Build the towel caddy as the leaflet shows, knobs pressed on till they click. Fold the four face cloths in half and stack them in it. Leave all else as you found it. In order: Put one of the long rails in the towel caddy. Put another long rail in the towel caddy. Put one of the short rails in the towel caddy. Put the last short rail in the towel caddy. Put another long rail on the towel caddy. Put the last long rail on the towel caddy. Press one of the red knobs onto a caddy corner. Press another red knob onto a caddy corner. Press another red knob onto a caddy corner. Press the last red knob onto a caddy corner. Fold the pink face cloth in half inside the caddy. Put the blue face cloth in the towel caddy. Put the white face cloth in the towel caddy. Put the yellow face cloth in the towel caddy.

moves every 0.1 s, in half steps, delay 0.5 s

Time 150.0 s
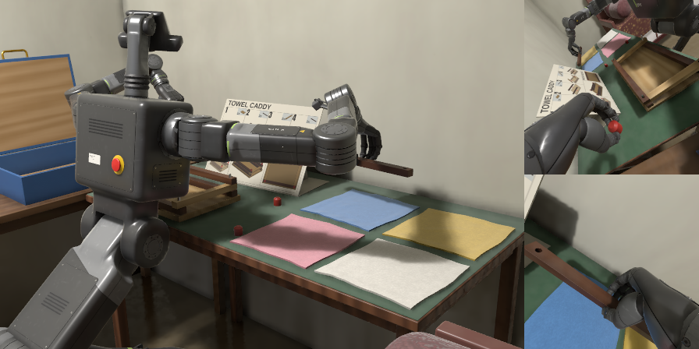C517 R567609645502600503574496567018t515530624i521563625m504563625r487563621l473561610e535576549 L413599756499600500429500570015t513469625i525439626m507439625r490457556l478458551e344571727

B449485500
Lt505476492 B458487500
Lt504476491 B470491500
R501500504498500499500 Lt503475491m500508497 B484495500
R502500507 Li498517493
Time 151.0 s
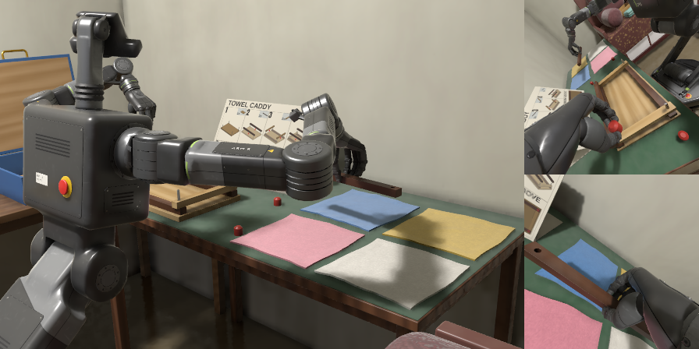C517 R549608604503600503574496567018t515530624i521563625m504563625r487563621l473561610e517576510 L394597715500600500429500570014t516469625i523438626m506440624r490457556l478458551e326571687

Lm500510496
Lt504471488i496519492m500510495
hold
Lm500511495
R494496498
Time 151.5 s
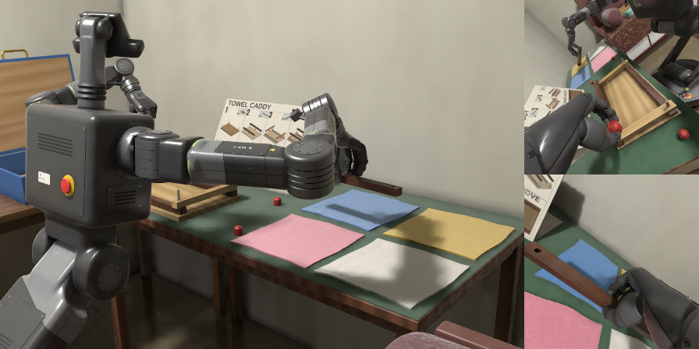C517 R549608605503600503574496567018t515530624i521563625m504563625r487563621l473561610e517575510 L395598717500600500429500570014t515468625i525439626m506440625r490457556l478458551e326571688

R482496505
R465496512
R447498521
R433498525
R429498525 Lt506471488i494520492
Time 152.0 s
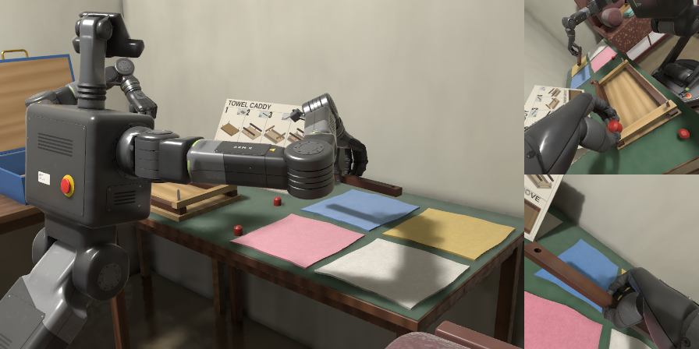C517 R549609605503600503574496567018t515530624i521563625m504563625r487563621l473561610e517576510 L395598717500600500429500570013t515468624i526439626m506440625r490457556l478458551e326571688

R427498525
R428498527
R429496525
R429496525
R429498525 Lt501479493i500517494m500506498
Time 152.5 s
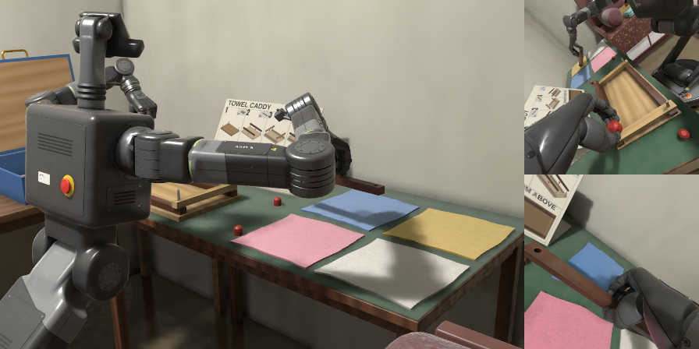C517 R538609610503600503574496567018t515530624i521563625m504563625r487563621l473561610e518576513 L395598717500600500429500570013t515468624i526439626m507440625r490457556l478458551e326571688

R428498527
R429498525e507494557 Lt500479493
R429498525e506492561
R429498525
R429498525 Lt503478492i496517493m499507496
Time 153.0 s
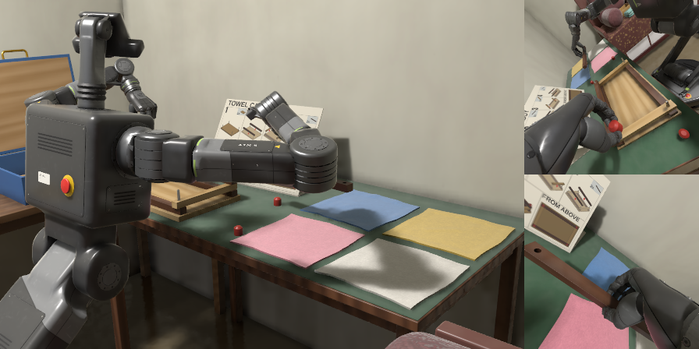C517 R519608617503600503574496567018t515530624i521563625m504563625r487563621l473561610e520576522 L395598717500600500429500570014t517469625i521437626m506440625r490457556l478458551e326571688

R429496525
R429498525r501494498 Lt504476492m499508496
R429498523 Lt504476491
R429498525e486486577 Lt505475491i496517493
R427498525e482466576 Lm500508497
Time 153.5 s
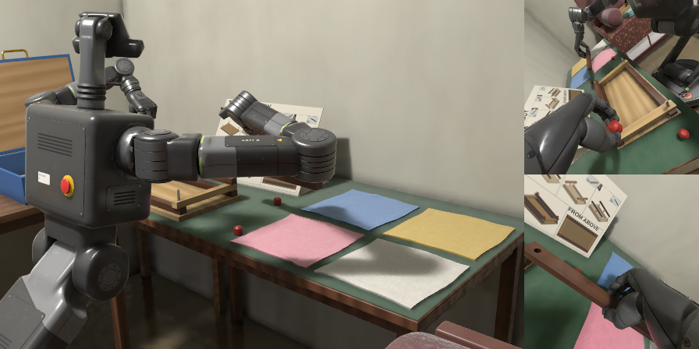C517 R501609624503600503574496567018t515530624i521563625m504563625r487563621l473561610e522576537 L395598717500600500429500570014t514469625i525439626m507440625r490457556l478458551e326571688

R429498525e477448572 Lt505474491
R429498523e471440570 Lt505473490i496518493
R429496523e465436569 Lm500509496
R431498524499498502500e460440565 Lt505473489i495519492
R431498526e456452566 Lt505472489
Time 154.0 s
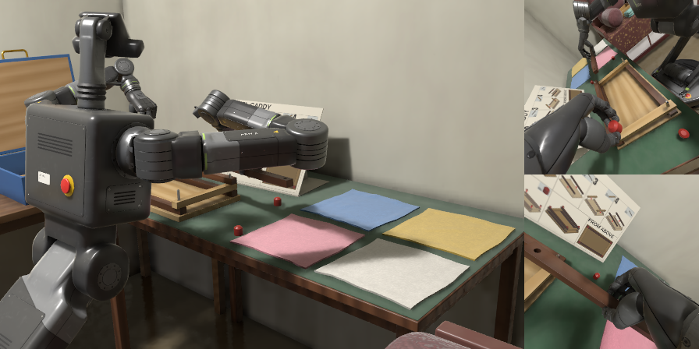C517 R483609631503600503574496567018t515530624i521563625m504563625r488563621l473561610e520574556 L395598717500600500429500570014t515469625i525439626m506440624r490457556l478458551e326571688

R431500524500496500500e450456564 Lm500510496
R431502524e445470566 Lt505471489
R429500523500496500500 Lt505470488
R429502523
R429498525500496500500e440478556
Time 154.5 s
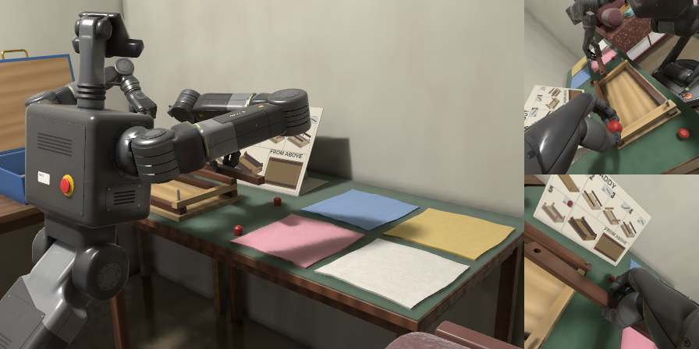C517 R464609638503600503574496567018t515530624i521563625m504563625r488563621l473561610e512559575 L395598717500600500429500570014t515468625i524439626m506440625r490457556l478458551e326571688

R431500524e433466550
R429500523500496500500 Lt504474490i498519492m500508496
R431502524500496500500 Lt503479493i498516494m500506497
R429502525502496501500
R429500525502496501500 Li496516494
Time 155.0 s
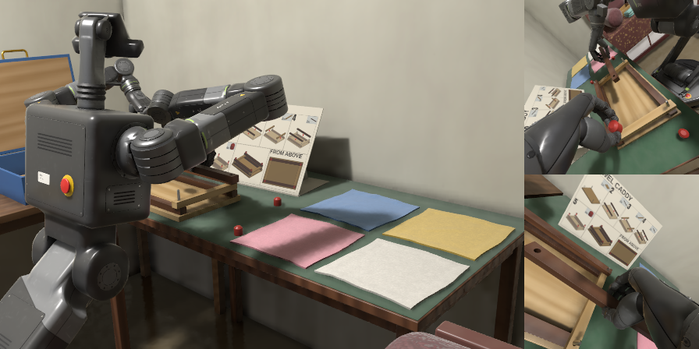C517 R446610645503600502572497569018t515530624i521563625m504563625r488563621l473561610e499553591 L395598717500600500429500570014t515469625i523438626m506440625r490457556l478458551e326571688

R431500524500496500500 Lt503478492
R431500524
R429504523500498500500 Lt503477492
R431514524502496501500e435526534 Lt503478493i498516494
R440522523e444538530
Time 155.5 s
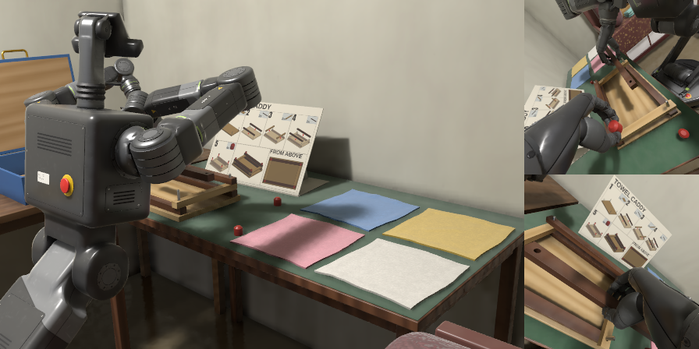C517 R428611652503600502570496571018t515530624i521563625m504563625r488563621l473561610e483549604 L395598717500600500429500570014t515469625i524438626m506440625r490457556l478458551e326571688

R459524516e457532522
R479520508e474530515
R491508503e489518507
Re492508504
hold
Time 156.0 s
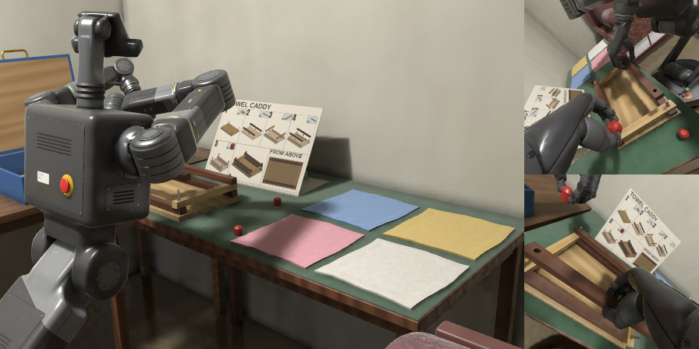C517 R410614659504600502568496573018t515530624i521563625m504563625r488563621l473561610e466552613 L395598717500600500429500570015t515469625i523438626m506440625r490457556l478458551e326571688

R501498496
hold
hold
R501500496
R503500497
R503502497
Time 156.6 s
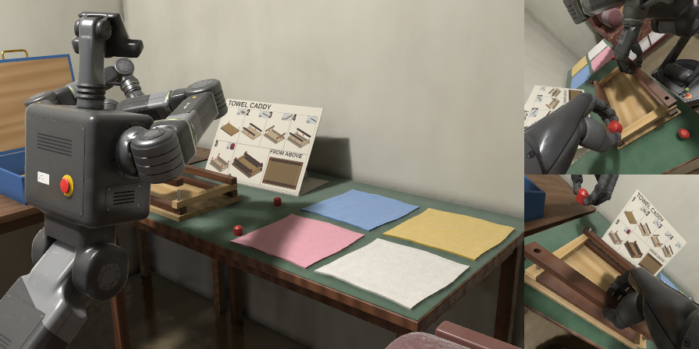C517 R405617661503600502568496574018t515530624i521563625m504563625r488563621l473561610e461557616 L395598717500600500429500570015t515469625i524438626m507440625r490457556l478458551e327571688

R503502497
R503502497
hold
R501498496
R499500496
R501502496
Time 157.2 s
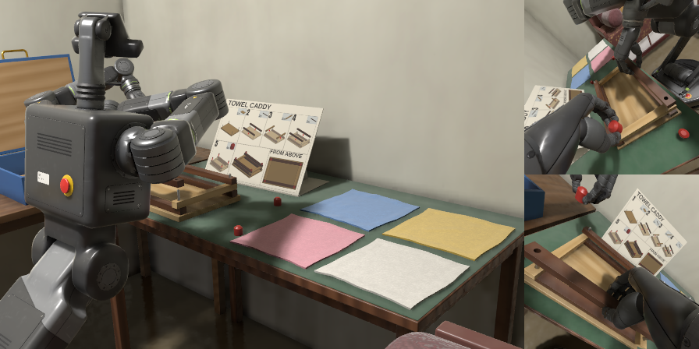C517 R406618661503600502568496574018t515530624i521563625m504563625r488563621l473561610e461558616 L395598717500600500429500570015t515469625i524438626m507440625r490457556l478458551e326571688

R501504498
R501504498
R499504497
R499506497
R499506496
R501504496
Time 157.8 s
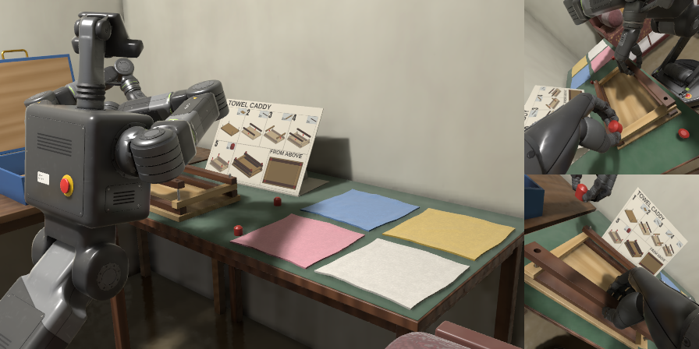C517 R406619661503600502568496574018t515530624i521563625m504563625r488563621l473561610e461558616 L395598717500600500429500570015t515469625i524438626m507440625r490457556l478458551e326571688

R501504498
R501504498
R501504498502500501500e497514503
R501506496e506522502
R501508496501500503500e503526503
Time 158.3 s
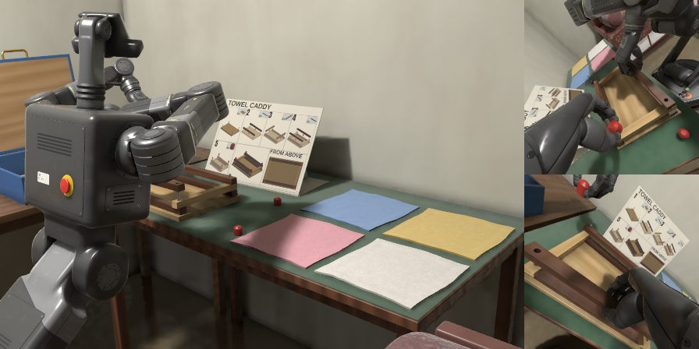C517 R406621661503600502568496574018t515530624i521563625m504563625r488563621l473561610e461559616 L395598717500600500429500570015t515469625i524438626m507440625r490457556l478458551e326571688

R501508498e499526504 Lt505478492
R501506498e501524503
R501506498e499516502
R499508496e497506501
R499508496
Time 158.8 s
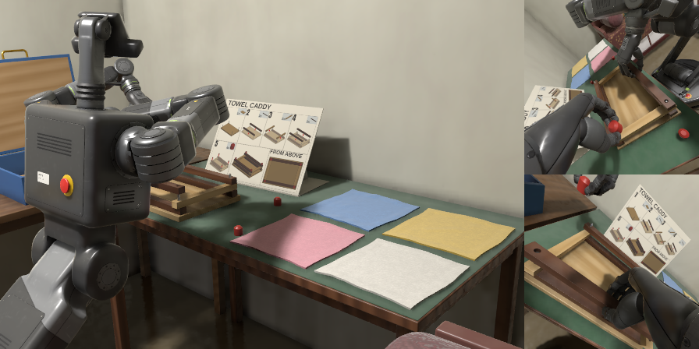C517 R406623661503600503568496574018t515530624i521563625m504563625r488563621l473561610e462562616 L395598717500600500429500570015t515469625i524438626m507440625r490457556l478458551e326571688

R501508498
R501508498e499518502
R501506498e499526502
R501504498e499526502
R501496498t500526490i498484494r501493497e497500501
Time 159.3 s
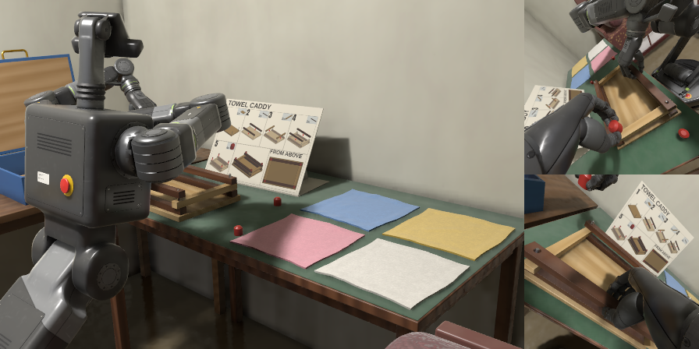C517 R406626661502600503568496574018t515530624i521563625m504563625r488563621l473561610e463566617 L395598717500600500429500570015t516469625i524438626m507440625r490457556l478458551e326571688

Re496492501 Lt503478493m499505498
hold
R499498496
Rt501527490i501485495r500495498
hold
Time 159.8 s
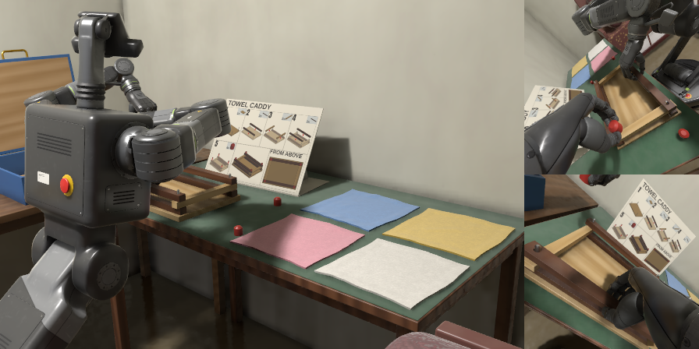C517 R406628661502600503568496574018t515530624i521563625m504563625r488563621l473561610e463570617 L395598717500600500429500570015t516469625i524438626m507440625r490457556l478458551e326571688

Rt500524491i500487495
Rt500511497i499494498m500497499r500498499
Rt500499500i499500500m500501500r501500500 Lt504477492i498517494m500506498
Ri500501500r500501500l500501500 Lt504476491m500507497
Rt500499500i500502500m500502500r500502500l500502500 Li497517493
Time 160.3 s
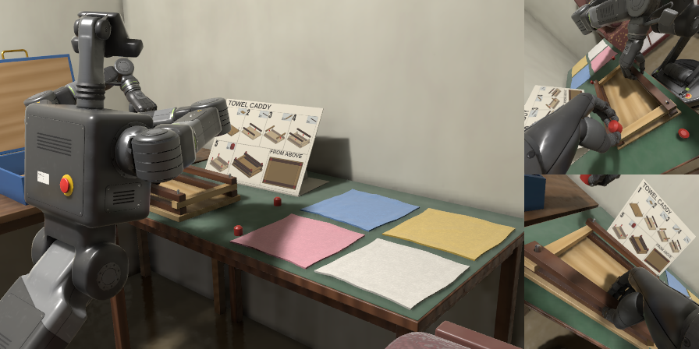C517 R406628661502600503568496574018t515530624i520563625m504563625r488563621l473561610e463569617 L395598717500600500429500570014t515469625i524438626m506440625r490457556l478458551e326571688

Rt500499500i500502500m500502500r500502500l500503500 Lt504475491i496517493
Rt500497500i500504500m500504500r500504500l500505500 Li496518493m500508497
Rt500491500i500508500m500507500r500508500l500512500
Rt500493500i501506500l500512500 Lt504474490m500508496
Li495519493m500509496
Rt500499500 Lt504473490
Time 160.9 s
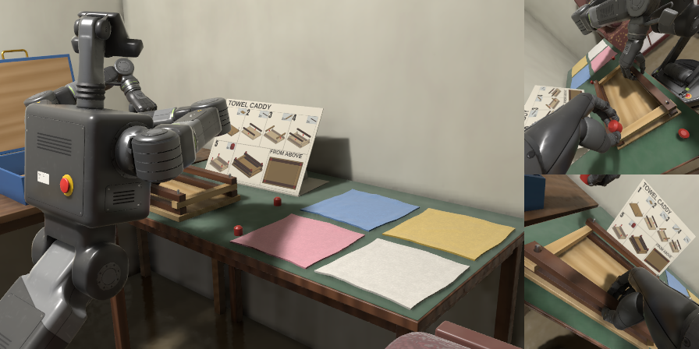C517 R406627661502600503568496574023t515528624i520566625m504565626r488565621l473562610e463569617 L395598717500600500429500570014t515468624i525438626m506440625r490457556l478458551e326571688

Lt504473489i495519492
Lt505472489
R501484498 Li496520492
R501466498 Lt505471488m500510495
R501452496
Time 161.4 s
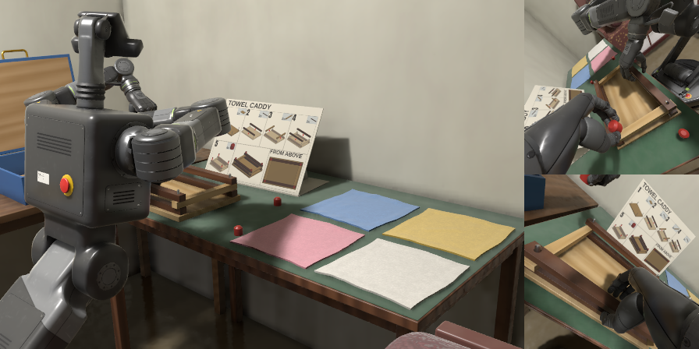C517 R406627661502600503568496574038t515520624i520573625m504573626r488573621l473575610e463569617 L395598717500600500429500570014t515468624i525439626m506440625r490457556l478458551e326571688

R499450496
R501448498e497466497
R501450498e496452494
R501462498e496458494
Lt504476491i497519493m499507497
